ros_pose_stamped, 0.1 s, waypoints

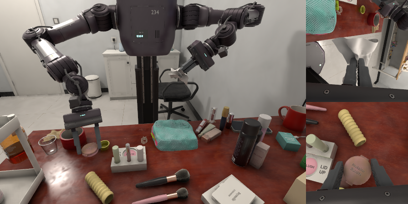R 563 -227 70, 54 18 -82, 31 -95 0, 51. L 366 116 259, 0 -77 -64, 0 -64 77, 3. Base. Camera 960 -52 428, -89 8 -45, 9 100 -1
right_pose: {position: {x: 0.5627, y: -0.2271, z: 0.0703}, orientation: {x: -0.943, y: -0.148, z: -0.294, w: 0.048}}
right_gripper: {position: 0.0510}
left_pose: {position: {x: 0.3656, y: 0.1164, z: 0.2585}, orientation: {x: 0.906, y: -0.002, z: 0.000, w: 0.423}}
left_gripper: {position: 0.0028}
base: {forward: 0.0000, left: 0.0000, turn_left: 0.000}

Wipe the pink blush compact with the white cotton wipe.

right_pose: {position: {x: 0.5333, y: -0.1880, z: 0.1115}, orientation: {x: -0.934, y: -0.219, z: -0.276, w: 0.060}}
right_gripper: {position: 0.0411}
left_pose: {position: {x: 0.3651, y: 0.1165, z: 0.2586}, orientation: {x: 0.906, y: -0.002, z: -0.002, w: 0.423}}
left_gripper: {position: 0.0056}
base: {forward: 0.0002, left: 0.0000, turn_left: 0.000}
